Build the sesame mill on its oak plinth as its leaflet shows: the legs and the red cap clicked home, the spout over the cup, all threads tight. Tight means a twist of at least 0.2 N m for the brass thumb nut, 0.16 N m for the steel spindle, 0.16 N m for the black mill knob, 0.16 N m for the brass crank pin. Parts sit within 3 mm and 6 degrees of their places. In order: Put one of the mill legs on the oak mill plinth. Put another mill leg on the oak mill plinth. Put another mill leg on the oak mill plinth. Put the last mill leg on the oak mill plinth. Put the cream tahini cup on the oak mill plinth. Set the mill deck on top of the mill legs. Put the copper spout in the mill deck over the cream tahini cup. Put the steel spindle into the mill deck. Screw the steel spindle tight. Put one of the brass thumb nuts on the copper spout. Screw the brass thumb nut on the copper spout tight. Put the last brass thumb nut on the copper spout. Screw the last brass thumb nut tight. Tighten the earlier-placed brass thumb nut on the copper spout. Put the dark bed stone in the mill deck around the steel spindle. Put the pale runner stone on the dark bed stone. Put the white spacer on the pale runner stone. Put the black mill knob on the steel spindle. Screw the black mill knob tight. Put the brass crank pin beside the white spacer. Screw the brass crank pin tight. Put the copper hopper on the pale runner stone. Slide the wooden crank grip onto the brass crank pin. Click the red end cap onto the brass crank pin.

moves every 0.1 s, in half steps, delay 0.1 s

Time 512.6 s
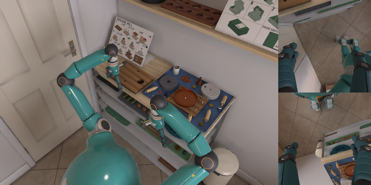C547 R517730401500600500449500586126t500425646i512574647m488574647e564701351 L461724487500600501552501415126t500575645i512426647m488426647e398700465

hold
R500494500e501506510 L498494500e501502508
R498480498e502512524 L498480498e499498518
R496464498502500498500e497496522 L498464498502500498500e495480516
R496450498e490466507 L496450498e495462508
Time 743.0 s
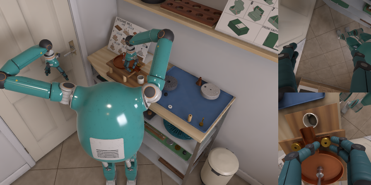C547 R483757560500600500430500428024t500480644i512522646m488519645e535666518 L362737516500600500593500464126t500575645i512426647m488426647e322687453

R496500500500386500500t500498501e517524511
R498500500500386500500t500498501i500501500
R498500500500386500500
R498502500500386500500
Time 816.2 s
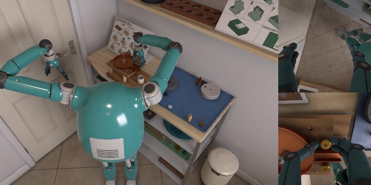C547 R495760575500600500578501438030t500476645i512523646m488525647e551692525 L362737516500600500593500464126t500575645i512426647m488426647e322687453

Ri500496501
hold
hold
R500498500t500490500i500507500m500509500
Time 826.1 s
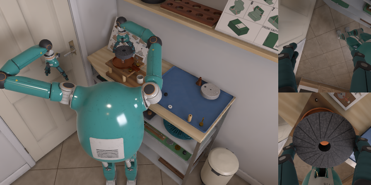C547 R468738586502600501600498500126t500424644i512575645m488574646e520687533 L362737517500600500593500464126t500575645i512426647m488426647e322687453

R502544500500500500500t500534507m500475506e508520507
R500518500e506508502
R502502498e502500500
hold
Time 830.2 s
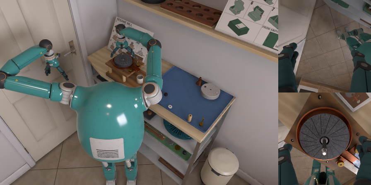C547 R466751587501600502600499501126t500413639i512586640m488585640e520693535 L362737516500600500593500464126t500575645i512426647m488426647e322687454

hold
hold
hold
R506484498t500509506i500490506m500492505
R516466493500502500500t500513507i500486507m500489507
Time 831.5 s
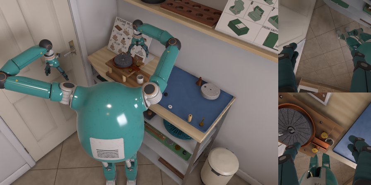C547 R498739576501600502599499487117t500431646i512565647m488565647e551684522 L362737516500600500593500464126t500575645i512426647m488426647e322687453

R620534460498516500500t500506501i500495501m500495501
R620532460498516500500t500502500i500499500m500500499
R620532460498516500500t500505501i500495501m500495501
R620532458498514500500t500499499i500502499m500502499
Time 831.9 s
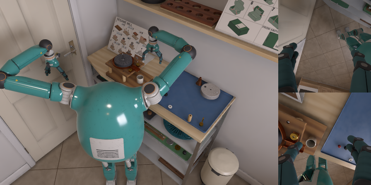C547 R524746568500600502597500476109t500436646i512562647m488562647e571688508 L362737516500600500593500464126t500575645i512426647m488426647e322687453

R620532460500514500500m500502500e557510420
R620532460500516498500
R620532460500516498500
R620532460500514500500
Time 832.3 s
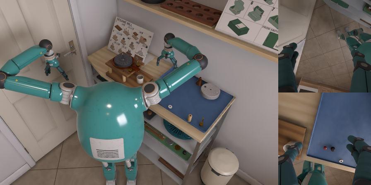C547 R550753559500600501594500465111t500436646i512564647m488563647e583691491 L362737516500600500593500464126t500575645i512426647m488426647e322687453

R620532460500514500500
R620532460498516500500
R620532460498516500500
R620532460500516500500
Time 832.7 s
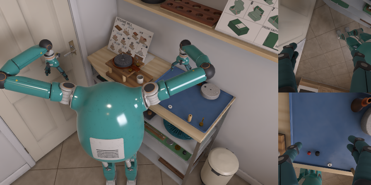C547 R575760550500600501589500455112t500435645i512564646m488564647e590694477 L362737516500600500593500464126t500575645i512426647m488426647e322687453

R620532460500516500500
R620532460500514498500
R620534460500514498500
R620534460500516500500
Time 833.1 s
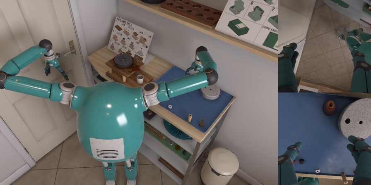C547 R601767542500600501583501445112t500435645i512564646m488564647e592696468 L362737516500600500593500464126t500575645i512426647m488426647e322687453

R616536461500516500500
R606536465500514498500
R578532473500510498500
R549522485
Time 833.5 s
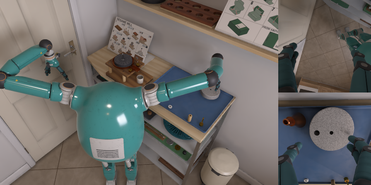C547 R626775533499600500577501436112t500435645i512564646m488564647e593699468 L362737516500600500593500464126t500575645i512426647m488426647e322687453

R524510492500502498500
R508504497
hold
hold
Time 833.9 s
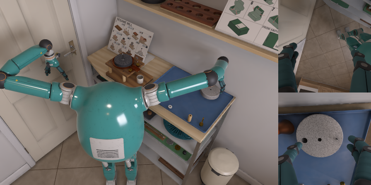C547 R633778531500600500575500434112t500435645i512564646m488564647e593700470 L362737516500600500593500464126t500575645i512426647m488426647e322687453

R500510500
R502520498
R502528496
R502528498
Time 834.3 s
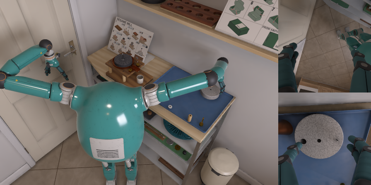C547 R633780531500600500575500434112t500435645i512564646m488564647e593701471 L362737516500600500593500464126t500575645i512426647m488426647e322687453

R500528500
R500524500
R500520500
R500514500t500499500
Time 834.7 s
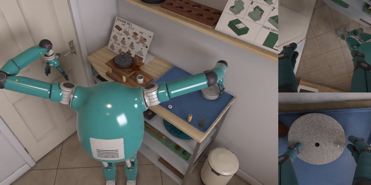C547 R633786530500600500575500434111t500436646i512564646m488564647e593702472 L362737516500600500593500464126t500575645i512426647m488426647e322687454

R498508500
hold
Rt500498500
hold
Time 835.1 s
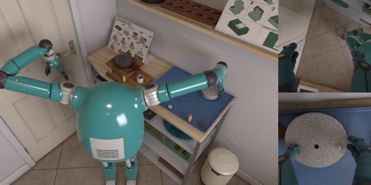C547 R633788530500600500575500434111t500436646i512564646m488564647e593703472 L362737516500600500593500464126t500575645i512426647m488426647e322687454

Rt500499500i500495500m500496500
hold
Ri500494500m500496500
Ri500494500m500496500
Ri500494500m500495500
Ri500494500
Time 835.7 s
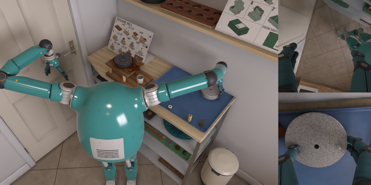C547 R633788530500600500575500434105t500436646i512557646m488558647e593703472 L362737516500600500593500464126t500575645i512426647m488426647e322687454

R500500502500500500500i500499500m500495500
Rt500506501i500495501
Rt500520501i500485501m500487501
Rt500532500i500475500m500478500
Rt500535499i500471499m500473500
Rt500535498i500469498m500471499
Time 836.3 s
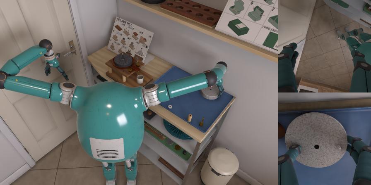C547 R633788530500600500575500434100t500439646i512556646m488556646e593703473 L362737516500600500593500464126t500575645i512426647m488426647e322687453

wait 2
Ri500469499m500471499
R500496500
R500486500
R498468500
R490438503
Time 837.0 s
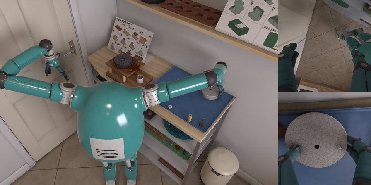C547 R633788530500600500575500434099t500440646i512556646m488556646e593703472 L362737517500600500593500464126t500575645i512426647m488426647e322687453

R476412506
R455398511502498500500
R435408514500496500500
R419430519500494502500
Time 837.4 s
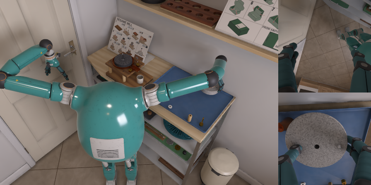C547 R628773532501600500575499434099t500440646i512556646m488556646e593698467 L362737516500600500593500464126t500575645i512426647m488426647e322687453

R407450522500494502500
R401460524502494502500
R399468522502494502500
R399472522500494502500
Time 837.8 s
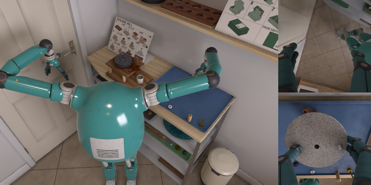C547 R610763536501600500578499437099t500439646i512556646m488556647e593696463 L362737517500600500593500464126t500575645i512426647m488426647e322687453

R399472522500492502500
R399472524502492504500
R399472524502494504500
R399472522500494502500
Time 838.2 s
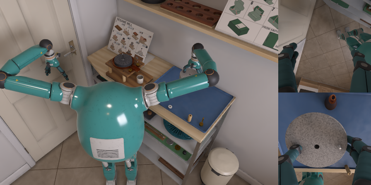C547 R588758541501600500581499442099t500439646i512556646m488556647e592695466 L362737517500600500593500464126t500575645i512426647m488426647e322687453

R399474522500494502500e490494539
R401474522500494502500e489492545
R401472524502494502500e485492549
R399472522500492502500e482492557
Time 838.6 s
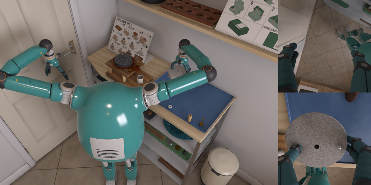C547 R567754546501600500583499445099t500439646i512556646m488556647e590694475 L362737517500600500593500464126t500575645i512426647m488426647e322687453

R399472522500492502500e480494557
R399474522500494502500e474492562
R401472522502494502500e470488560
R401472522502494502500e464486562
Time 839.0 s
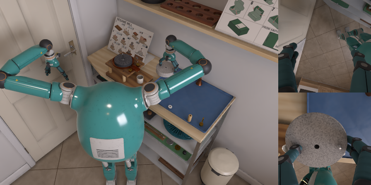C547 R546750551501600500586499449099t500439646i512556646m488556647e586693488 L362737517500600500593500464126t500575645i512426647m488426647e322687454

R401474522500494502500e458486565
R399472524500494502500
R397472525502494502500
R395476523502492504500
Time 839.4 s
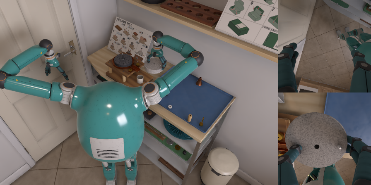C547 R525746556501600500588499453099t500439646i512556646m488556647e576690503 L362737517500600500593500464126t500575645i512426647m488426647e322687453

R395478523500492504500
R397480523500494502500
R405480522502494502500e431488548
R427484517e446488532
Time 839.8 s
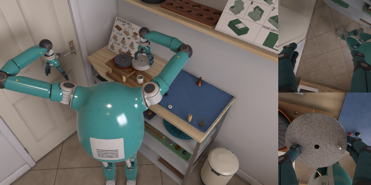C547 R502743562501600499591499458099t500439646i512556646m488556647e562689517 L362737517500600500593500464126t500575645i512426647m488426647e322687454

R454486509502498502500e465492518
R480490503e486496507
Re500498500
hold
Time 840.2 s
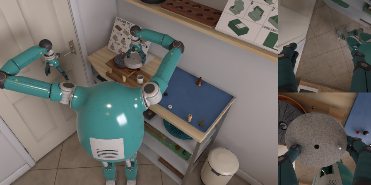C547 R491742564501600500591499460099t500439646i512556646m488556647e553688523 L362737517500600500593500464126t500575645i512426647m488426647e322687454

hold
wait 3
R500490498
R498490496
hold
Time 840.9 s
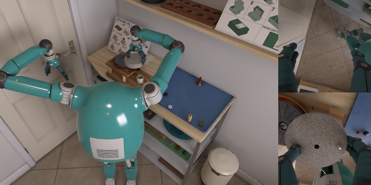C547 R491742564501600500591499459099t500439646i512556646m488556647e553688523 L362737517500600500593500464126t500575645i512426647m488426647e322687453

hold
hold
R500492500 B500502497
B502507487
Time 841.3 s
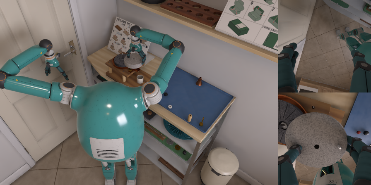C547 R491742564501600500591500459099t500439646i512556646m488556647e553688523 L362737517500600500593500464126t500575645i512426647m488426647e322687453

B504514472
R496490500500498502500 B507521458
B509526447
B510530439
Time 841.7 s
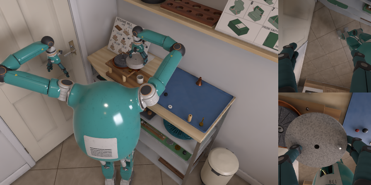C547 R495742562500600500588500452099t500439646i512556646m488556647e553688517 L362737527500600500589500455126t500575645i512426647m488426647e318687465

B511533434
B511533433
B510531436
R500492500 B509528443
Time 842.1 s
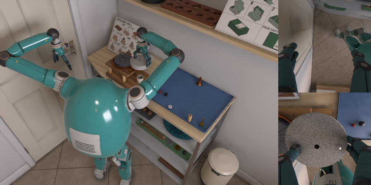C547 R502742558500600500577500436099t500439646i512556646m488556647e551688502 L365737550500600500579500439126t500575645i512426647m488426647e309687497

R502492498 B507523453
B505517466
B503510480
hold
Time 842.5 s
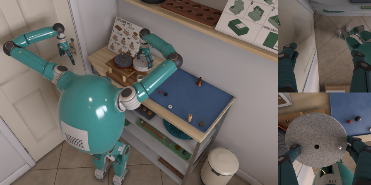C547 R506742555500600500568500427099t500439646i512556646m488556647e547688492 L369737564500600500571500429126t500575645i512426647m488426647e307687521

hold
hold
hold
hold
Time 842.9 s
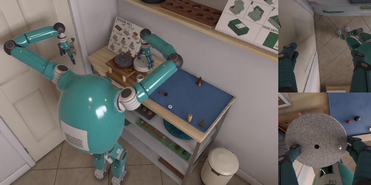C547 R507742554500600500567500426099t500439646i512556646m488556647e547688491 L370737564500600500570500429126t500575645i512426647m488426647e307687523

R488486507
R479478513
R462466528502496502500
R446458539
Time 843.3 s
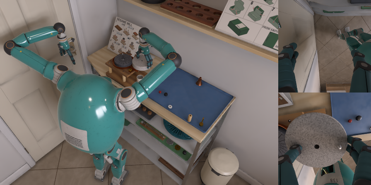C547 R504740557500600500568500426099t500439646i512556646m488556647e545687493 L370737564500600500570500429126t500575645i512426647m488426647e307687523

R435454548502494500500
R433452548
R433452550502496502500
R435458548502494502500
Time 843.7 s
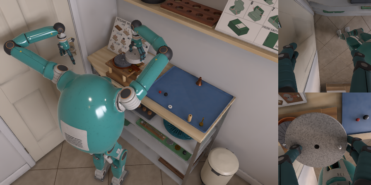C547 R491732567501600500570499429099t500439646i512556646m488556647e533684504 L369737564500600500570500429126t500575645i512426647m488426647e307687523

R433476548
R433492550502496500500
R437506548502494500500
R443512544
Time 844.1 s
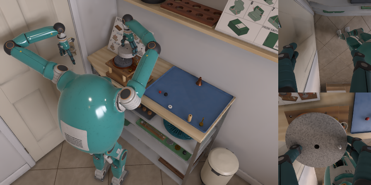C547 R476730578501600500573499432099t500439646i512556646m488556647e517684514 L369737564500600500570500429126t500575645i512426647m488426647e307687523

R458510531504496502500
R473502520
R489496509i500471498
hold
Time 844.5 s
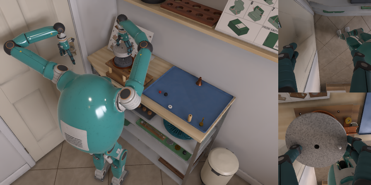C547 R468733584501600501575500433099t500439646i512556646m488556647e506687520 L369737564500600500570500429126t500575645i512426647m488426647e307687523

hold
hold
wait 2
R502490498
hold
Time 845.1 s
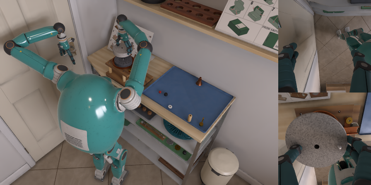C547 R468733585501600501575500433099t500439646i512556646m488556647e506687520 L370737564500600500570500429126t500575645i512426647m488426647e307687523

hold
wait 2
R500494498
R500496496
R500500496
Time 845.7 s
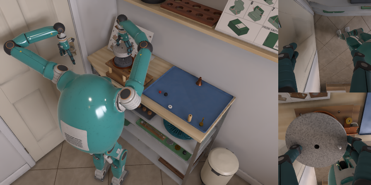C547 R469733584501600501575500433099t500439646i512556646m488556647e506687520 L369737564500600500570500429126t500575645i512426647m488426647e307687523

R500500498
R500502498
R500502498
R500502498
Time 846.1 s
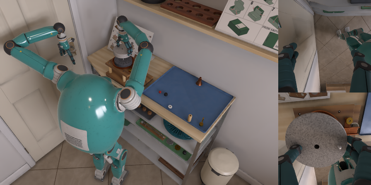C547 R469735584501600501575500433099t500439646i512556646m488556647e507688520 L370737564500600500570500429126t500575645i512426647m488426647e307687523

R500502498
R500502498
R500500498
R500500500
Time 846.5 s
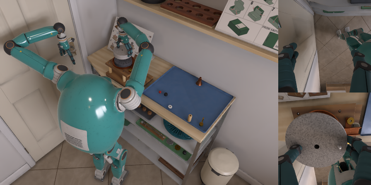C547 R469738584501600501575500433099t500439646i512556646m488556647e508689520 L370737564500600500570500429126t500575645i512426647m488426647e307687523

R500500500
R500502498
R500500498
hold
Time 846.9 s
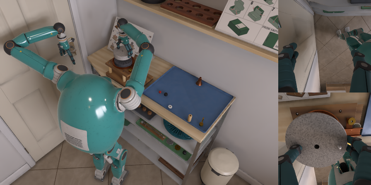C547 R469740584501600501575500433099t500439646i512556646m488556647e508690520 L369737564500600500570500429126t500575645i512426647m488426647e307687523

hold
R498490498
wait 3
R500498498
R500508498
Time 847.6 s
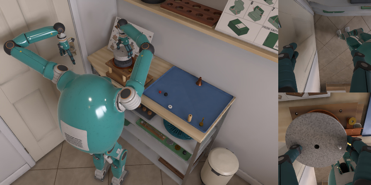C547 R469741584501600501575500433099t500439646i512556646m488556647e509690520 L370737564500600500570500429126t500575645i512426647m488426647e307687523

R500522500
R500528500
R500526498
R500518498
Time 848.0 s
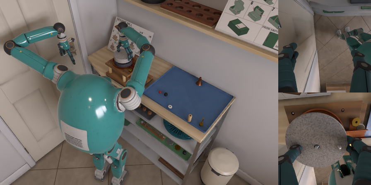C547 R469748584501600501575500433099t500439646i512556646m488556647e510693521 L370737564500600500570500429126t500575645i512426647m488426647e307687523

R500506498
R498500498
Rt500536498
hold
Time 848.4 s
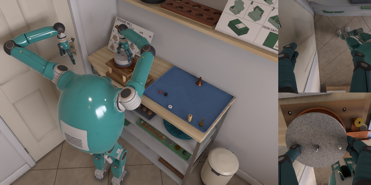C547 R469750584501600501575500433099t500439646i512556646m488556646e510695521 L370737564500600500570500429126t500575645i512426647m488426647e307687523

hold
R500502498500500500500t500518502i500485501m500485501
Rt500499500i500499500m500499500
R500500498t500498500i500501500m500501500
R500498500t500498500i500503500m500503500
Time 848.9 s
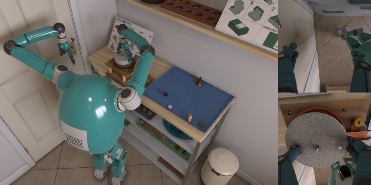C547 R469750584501600501575499433101t500438646i512556646m488556647e510695521 L369737564500600500570500429126t500575645i512426647m488426647e307687523

R498496500t500498500i500504500m500504500
R498492500t500495500i500507500m500507500
R500484500t500496500
R500474500i500504500m500503500
